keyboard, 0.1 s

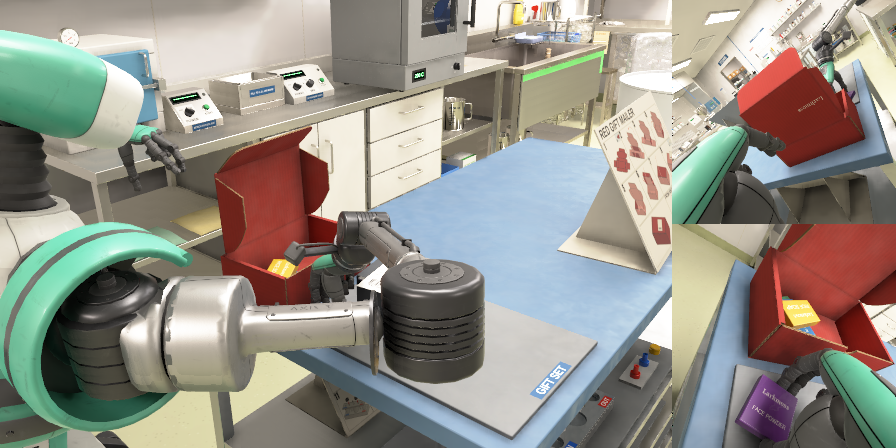R -28 550 904, 0 100 0, -41 0 91, 53, tips 15 12 124, 23 80 126, 6 80 126, -10 40 66, -21 39 60. L -381 397 1204, 39 91 -13, -86 42 29, 96, tips 15 12 123, 23 -104 125, 6 -106 126, -10 -40 66, -22 -39 60. Base. Camera 1424, -1 39 92, 100 3 0

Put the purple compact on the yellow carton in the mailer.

R> x16 thumb 0 -8 0 index 0 9 0 middle 0 4 0
